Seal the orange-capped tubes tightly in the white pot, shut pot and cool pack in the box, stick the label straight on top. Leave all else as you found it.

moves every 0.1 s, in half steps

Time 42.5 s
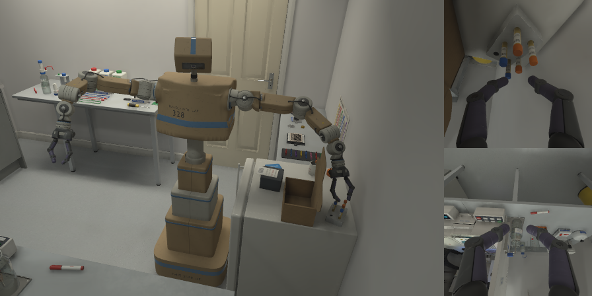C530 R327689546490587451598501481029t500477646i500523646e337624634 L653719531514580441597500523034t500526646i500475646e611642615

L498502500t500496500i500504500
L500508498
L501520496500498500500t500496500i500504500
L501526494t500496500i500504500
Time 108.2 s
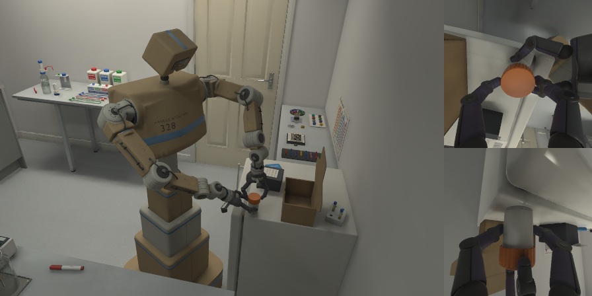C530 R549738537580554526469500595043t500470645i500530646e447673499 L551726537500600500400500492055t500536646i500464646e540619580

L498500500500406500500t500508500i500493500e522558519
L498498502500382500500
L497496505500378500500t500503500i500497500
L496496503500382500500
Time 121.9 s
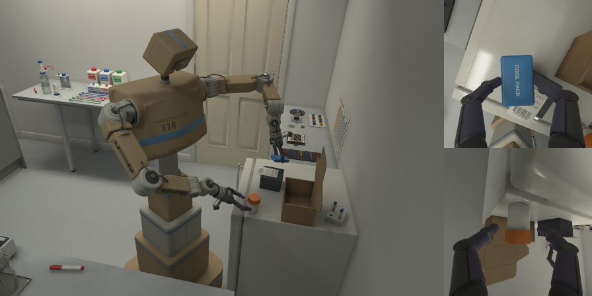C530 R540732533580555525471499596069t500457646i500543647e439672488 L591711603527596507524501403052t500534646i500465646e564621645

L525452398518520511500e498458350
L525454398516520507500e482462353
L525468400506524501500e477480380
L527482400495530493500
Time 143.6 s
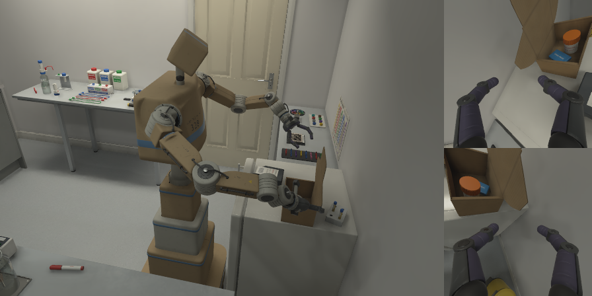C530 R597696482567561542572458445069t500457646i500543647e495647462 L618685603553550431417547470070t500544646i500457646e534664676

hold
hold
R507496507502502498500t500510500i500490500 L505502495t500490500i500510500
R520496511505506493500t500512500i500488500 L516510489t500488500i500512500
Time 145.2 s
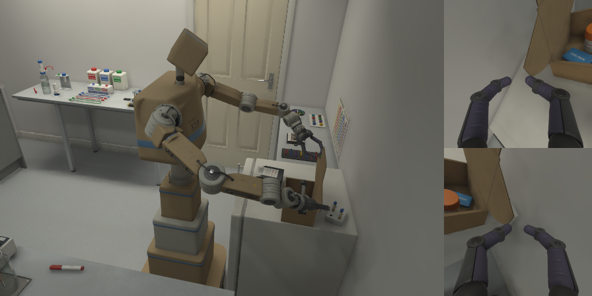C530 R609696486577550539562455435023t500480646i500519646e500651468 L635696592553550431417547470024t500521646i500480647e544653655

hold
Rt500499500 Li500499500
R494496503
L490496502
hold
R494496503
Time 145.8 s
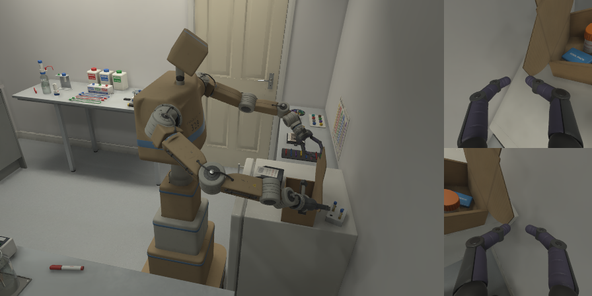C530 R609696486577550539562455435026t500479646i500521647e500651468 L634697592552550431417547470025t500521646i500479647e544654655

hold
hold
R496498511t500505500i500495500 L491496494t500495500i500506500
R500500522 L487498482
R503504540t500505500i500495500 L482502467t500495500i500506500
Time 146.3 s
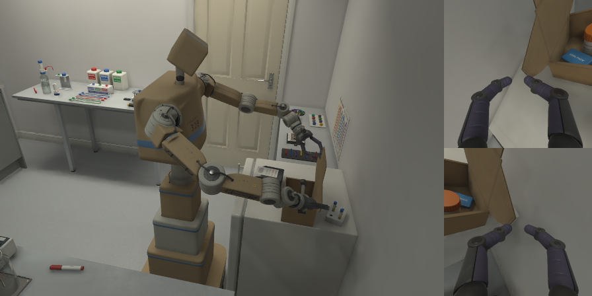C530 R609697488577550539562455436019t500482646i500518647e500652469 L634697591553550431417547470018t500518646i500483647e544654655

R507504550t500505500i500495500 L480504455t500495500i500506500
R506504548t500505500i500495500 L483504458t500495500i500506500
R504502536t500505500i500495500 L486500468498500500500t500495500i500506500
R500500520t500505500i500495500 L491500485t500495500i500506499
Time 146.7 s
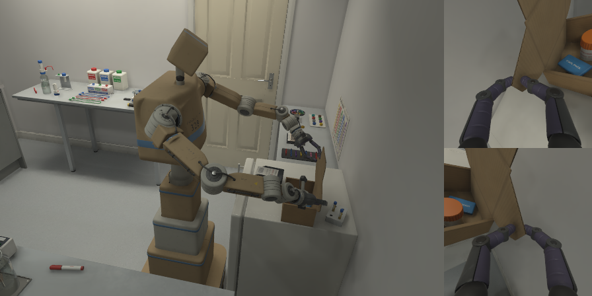C530 R611698495577550539562455435009t500488646i500513647e501654472 L632698583552550431417547470008t500512646i500488647e543657651

Rt500505500i500495500 L493498497t500498500i500502499
Rt500502499i500496498 Lt500497498i500509496
Rt500505497i500488495 Lt500492496i500516492
Rt500510495i500482491 L494496501t500489494i500521489
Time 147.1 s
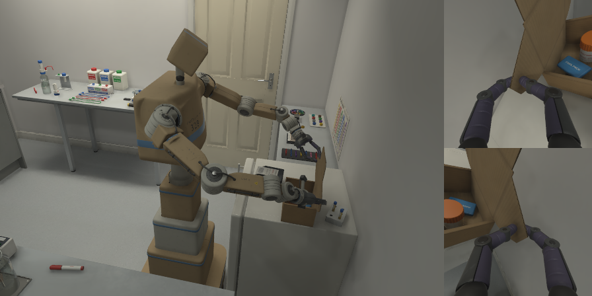C530 R611698497577550539562455435003t500490646i500511647e501655472 L631698582552550431417546470002t500510645i500491647e543657651

Rt500512494i500481490 Li500519491
R490496504504504501500t500512494i500482491 L488496502497496505500
R485496507509508503500 L482496501494492509500
R475496510517514507500 L472496503486486515500
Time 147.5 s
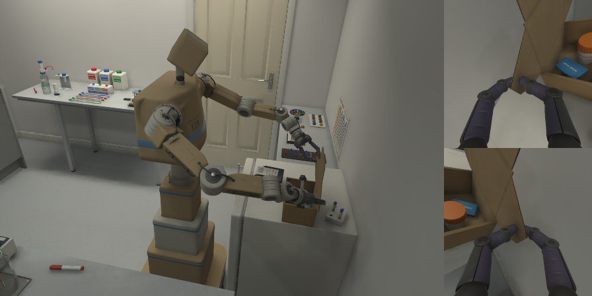C530 R610699497577550539561458433000t500492645i500509646e500656471 L630698582552550431416543467000t500509645i500492646e542659652

R470496513524520510500t500511495 L466496502481480518500
R467498520528522511500 L462498501479476522500
R466498524528522509500 L459498495478476522500
R467498530528522509500 L457498489477478520500
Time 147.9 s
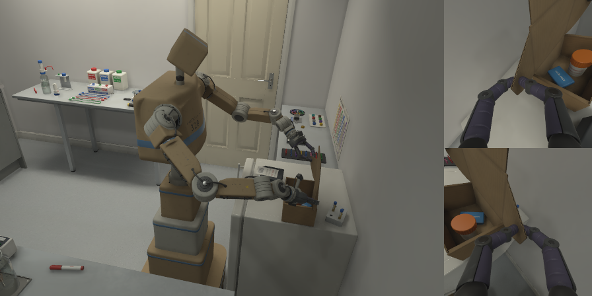C530 R605698499579549537554473420000t500493644i500509646e493663469 L625698582555549433417528452000t500508644i500492646e535670656

R467498534528522509500 L456498483477478520500
R470498538527524505500e477532506 L458498479479476518500
R475500541525526504500 L457498475478474516500
R477500545522528500500 L460500470479472510500
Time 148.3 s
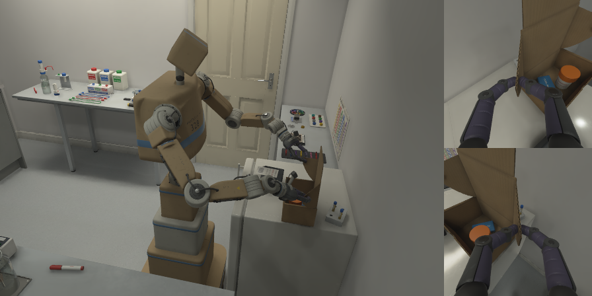C530 R599699506583546531538494408000t500493644i500508645e486670469 L616699579561547436425506434000t500508644i500494645e526679654

R482500546518532497500 L464500468481468505500e452542472
R484502549517534495500 L465500463480464503500e451538464
R489502551517534495500 L469502461482464501500
R491504552517534493500 L472506458482466501500
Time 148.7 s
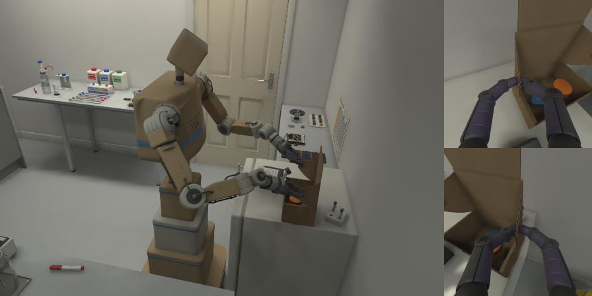C530 R597699515590541517516506401000t500493645i500507645e482679477 L610699572573541446443494418000t500509645i500494645e516687648

R492508548515532493500 L473508462484468499500
R487516541513526494500 L471516473486474498500t500489495i500514493
R481524530509516494500 L471524485487482498500
R477532518505508493500t500511494i500486494 L473530495491492497500
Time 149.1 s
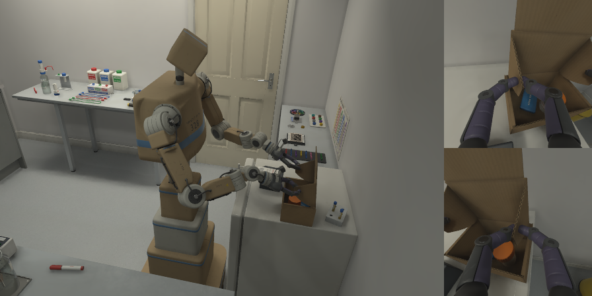C530 R595702522593537504498516401000t500492645i500507644e480686487 L605702567582536455458484411000t500509645i500495645e508691640

R476536512501502494500 L474534501497498494500
R477540506499498494500e482508501 L477538506501502494500
R478542504495496497500e485506495 L481540509501504496500
R482542499493494497500 L486540513503506495500
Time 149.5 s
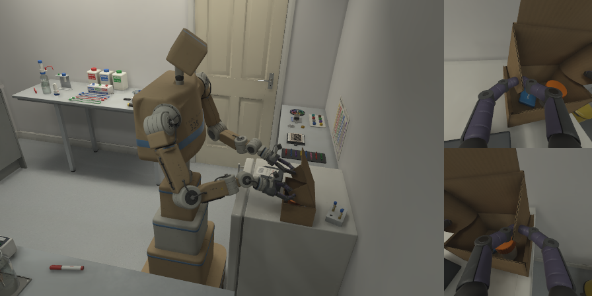C530 R590710523594533504499516401000t500492645i500507644e476689488 L600710568583533455458484411000t500509645i500495645e504693642

R485540497491492497500 L488538512505508495500t500488494i500513494
R489534496491490497500 L494532511507508495500
R491526495492492499500 L495528509505508495500e507498519
R495518497494494499500 L497520507504506497500
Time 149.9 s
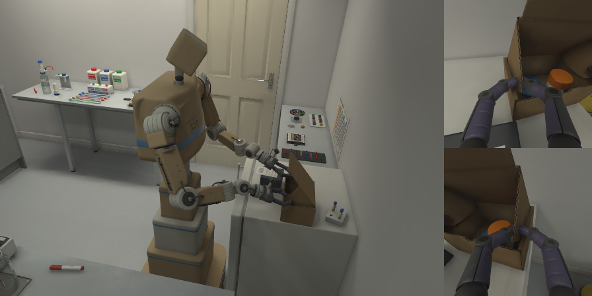C530 R588716522595531507504511401000t500492645i500507644e473689486 L599716569582532452453489412000t500509645i500495644e503694646

R498510498 L499512506504504497500
R498502500498498500500 L498504502
R498500500
Li500512495
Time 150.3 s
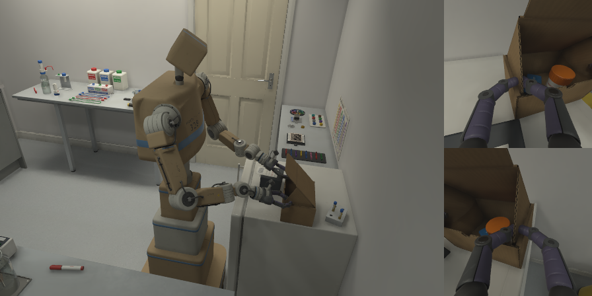C530 R588718521594532508506509401000t500492645i500507645e473689486 L599719570581531451451491413000t500509645i500495645e503694647

hold
Rt500509496i500490496
Rt500503499i500496499
Rt500499500i500501500
Rt500497500i500503500
Rt500495499i500505500
Rt500482500i500520501
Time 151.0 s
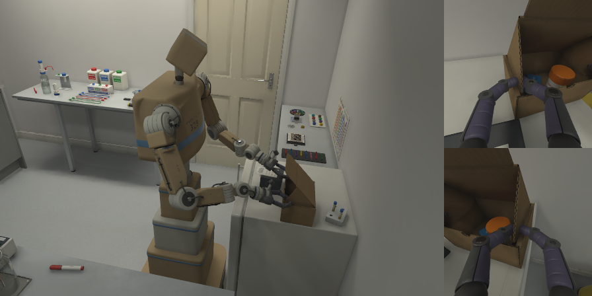C530 R588718521594532508506509401004t500489645i500509644e473689486 L599719570581531451451491413000t500509645i500495645e503694647

Rt500472500i500537501
R498498500t500471501i500547499
Ri500530499
Ri500508500
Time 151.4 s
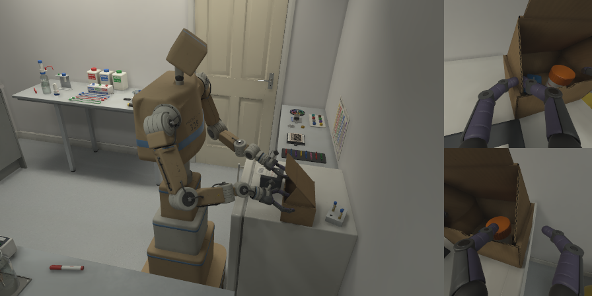C530 R588719521594532508506509401077t500457646i500550645e473689486 L599719570581531451451491413000t500509645i500495645e503694647

Ri500495502 Lt500487494i500511496
L498502500
R494494501i500496501
R485488505 L498504502
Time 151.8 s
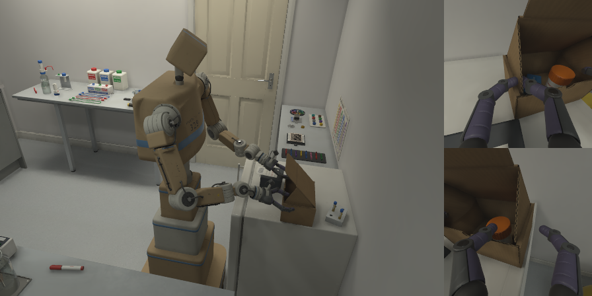C530 R587718521594532508506509401075t500455646i500546647e473689486 L599719570581531451451491413000t500509645i500494645e503694647

R471480507 L498504502500500502500
R453462512498496498500
R442446514495490497500e467490461
R446426514493480493500e473474440
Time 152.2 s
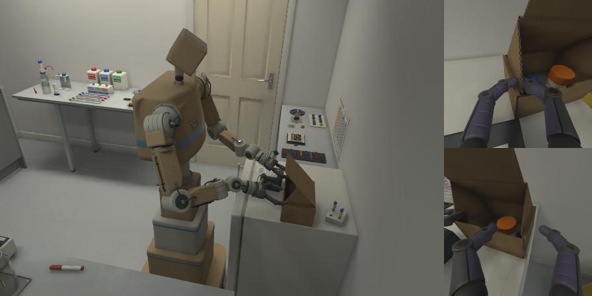C530 R578710524594531512511507401074t500455646i500545647e467689481 L599719570581531451451491413000t500509645i500494645e503694647

R459412509490470492500e488456423
R477398508492460491500e507434411
R491390506499454494500
R500390502506454501500
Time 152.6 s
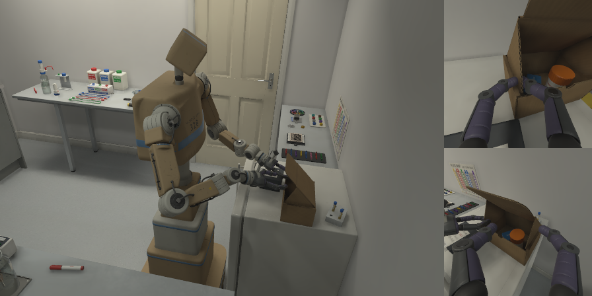C530 R574690526589527536537502407074t500455646i500545647e467677465 L599719570581531451451491413000t500509645i500494645e503694647

R510394500505458505500
R532408498489468506500
R557426500470478501500
R580444506446486495500
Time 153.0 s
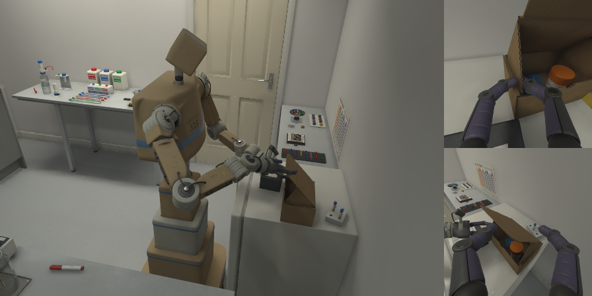C530 R582673526580534549555493417074t500455646i500545647e479662458 L599719570581531451451491413000t500509645i500494645e503694647

R588462515430492494500 Lt500487493i500511496
R584476536422492497500e628420567
R567488557426488505500
R548498577431482514500
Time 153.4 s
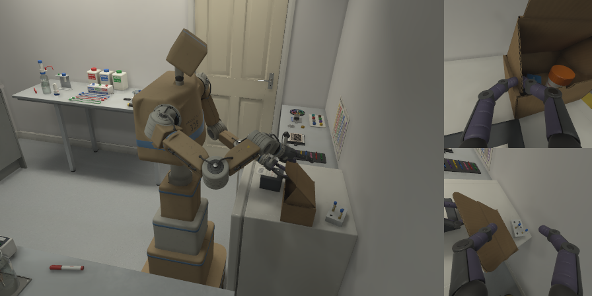C530 R597670531578553534559457432074t500455646i500545647e503647470 L599719570581531451451491413000t500509645i500494645e503694647

R529502584443480520500
R514504571456486518500
R506502548471490511500
R500500520487496506500
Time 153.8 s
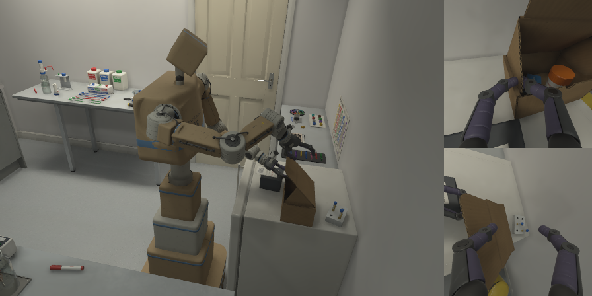C530 R601672545567571522572446456074t500455646i500545647e517634490 L599719570581531451451491413000t500509645i500494645e503694647

R497498507
hold
hold
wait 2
R500500500
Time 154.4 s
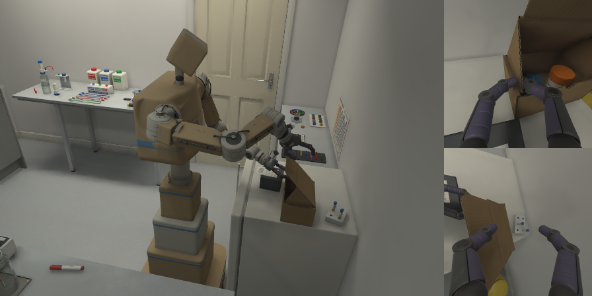C530 R601672546567571522572446457074t500455646i500545647e518632492 L599719570581531451451491413000t500509645i500494645e503694647

hold
R500500500
hold
hold
Lt500486492i500510496
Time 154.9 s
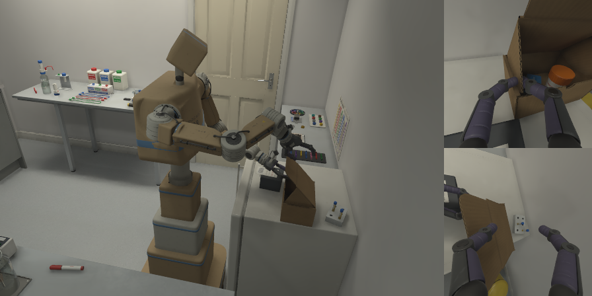C530 R602673545566571522572446456074t500455646i500545647e518633492 L599719570581531451451491413000t500509645i500494645e503694647

R494498501t500503500i500496500
R488502502
R480510503t500499500i500499500
R470520505500500502500t500504499i500493499
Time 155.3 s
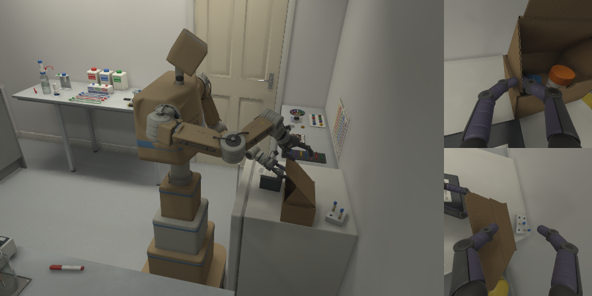C530 R599674546566571522572446456070t500456646i500542647e518634491 L599719570581531451451491413000t500509645i500494645e503694647

R463530507503500504500t500500499i500499500
R459540509503498506500t500506499i500492499
R463548509503498508500t500499500i500502500
R468558506503498508500e490528492
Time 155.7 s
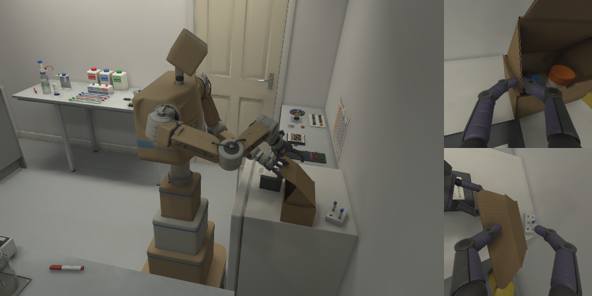C530 R592683548563573524574450455059t500463645i500538646e516640489 L599719570581531451451491413000t500509645i500494645e503694647

R480564501504498510500t500494501
R490566500503498508500t500493501
R504564497503498508500t500491501
R513562496503498508500t500491501
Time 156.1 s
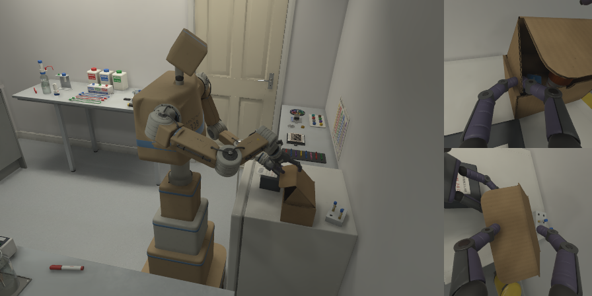C530 R591696548559576527578456455066t500459646i500541646e514646488 L599719570581531451451491413000t500509645i500494645e503694647

R517548495503498506500t500493501
R510524498
R496494503500500498500
R481464505497502494500t500500501
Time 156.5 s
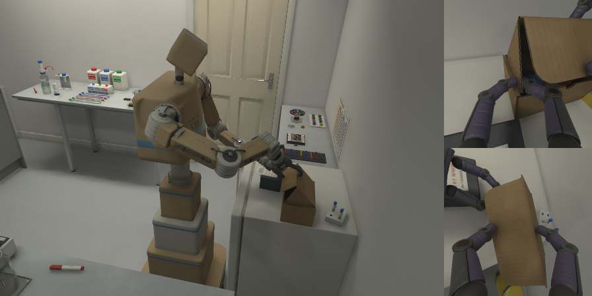C530 R592699547558577528579458455071t500453647i500541646e514648489 L599719570581531451451491413000t500508645i500494645e503694647

R477452506497502492500t500501500
R483456505t500503500
R490470502497500496500t500504499
Rt500504499
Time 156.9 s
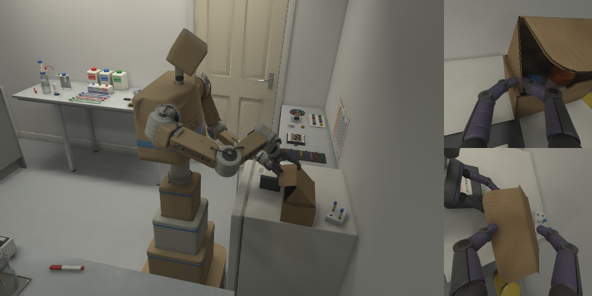C530 R590692548560575527577454455069t500455646i500541646e514646487 L599719570581531451451491413000t500508645i500494645e503694647

hold
Rt500502500
hold
Rt500505500i500495500 Lt500493497i500505499
Rt500505500 L498502502t500499500i500501500
Rt500505500i500495500 L496498503t500502500i500498500
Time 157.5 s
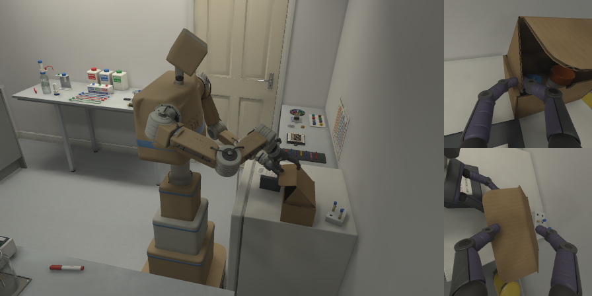C530 R589692548560575526577454456062t500460646i500539646e514646487 L599719570581531451451491413000t500509645i500494645e503694647

Rt500501500i500499500 L494494503t500504499i500495500
Rt500504500i500494500 L481492507t500506500i500491501
Rt500509499i500487498 L462490515500502500500t500506500i500490501
R496496501t500514498i500480496 L459490523500510500500t500504501i500493501
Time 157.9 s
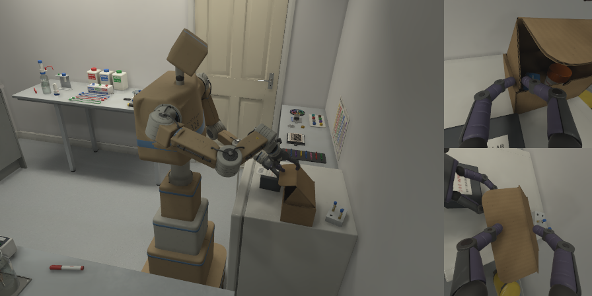C530 R590692548560575526577454456049t500466646i500531646e514646487 L595718571581532451451491413013t500516645i500486646e500695649

Rt500499500i500502500 L471492530500526498500
Rt500494501i500509502 L493494532500540498500i500499501
Rt500491502 L513498530498546500500
Rt500493501 L532498521498538502500
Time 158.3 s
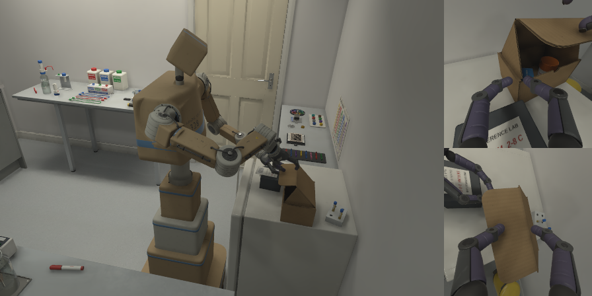C530 R589692548560575526577454456046t500468645i500531646e514646487 L592717576570531436435492424018t500518646i500483646e505693664

L547498504
L548500494500508500500
L537506489
R498502500 L523510492
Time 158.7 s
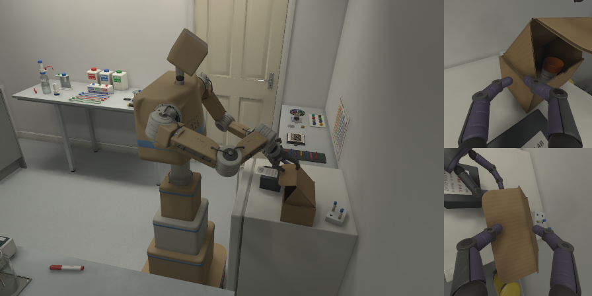C530 R590692548560575526577454456053t500464646i500534647e514646487 L602719576561531427426491434018t500518646i500483647e514688662

R504510501500502498500 L511512494
R512522500497502496500t500499501 L504510497
R522536498t500500501
R530542495500500500500 L500508500
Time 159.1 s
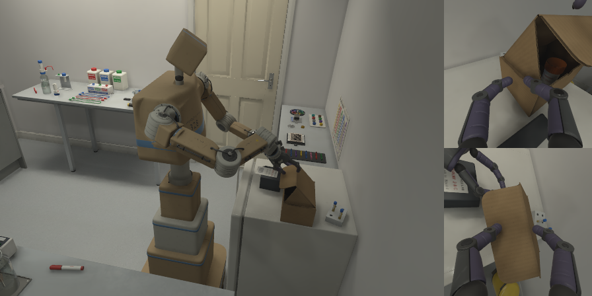C530 R592696548561575525576452456054t500463647i500534647e514648489 L603719576561530427425491434018t500518646i500483647e516687660

R529542493505500503500t500502500
R523540494507498507500e505502515
R515538495508498511500t500502499
R508538497506498511500
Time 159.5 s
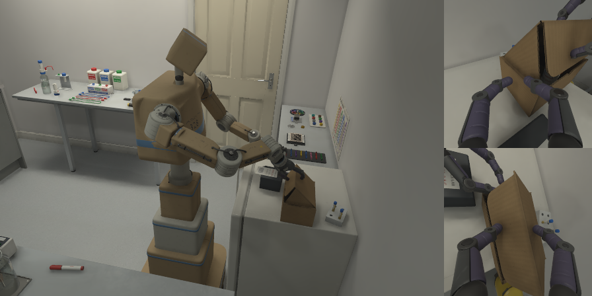C530 R597705547557577529579458455053t500464646i500534647e515649492 L603719576561531427425490434018t500518646i500483647e516687660

R500540498506498511500t500502500
R496534499506500509500t500502500i500497500 Lt500499501
R496524499503500506500t500507499i500489499
R496516499501500504500
